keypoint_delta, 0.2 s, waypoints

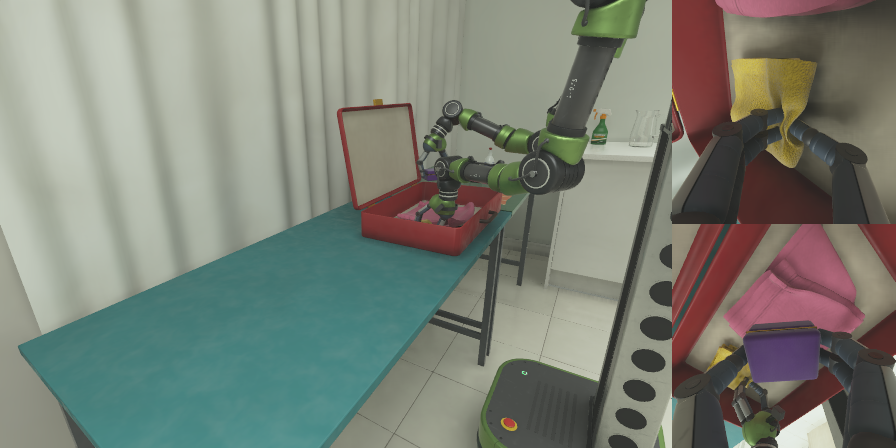R 373 285 1384, 0 100 0, 98 0 18, 64, tips 0 -42 145, 12 40 147, -12 39 146. L 281 433 1173, -52 77 37, 62 64 -45, 3, tips 0 14 143, 12 -7 146, -12 -6 145. Base. Camera 473, -1 33 94, 100 4 0

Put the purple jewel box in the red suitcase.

R500500499514500503485500498t500514498i500489499m500488499 L501500499497498502502504498t500480490i500514492m500514492 B500499500
